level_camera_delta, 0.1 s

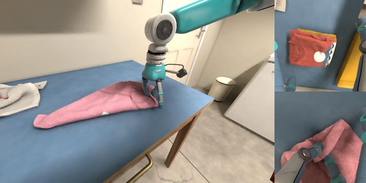R 58 216 301, 0 100 1, -96 0 -27, 0, tips 0 -2 125, 76 0 122, 0 10 126, -82 0 120. L -505 -73 -19, 0 100 0, 100 0 -3, 126, tips 0 73 123, 93 0 112, 0 -72 123, -93 0 112. Base. Head -29 34. Camera 246, 0 57 82, 100 0 0

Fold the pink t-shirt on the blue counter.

R499487500500497500500t500530474i499500501m500458459r497500498 L500500500t500500500i503500497m500500500r497500497
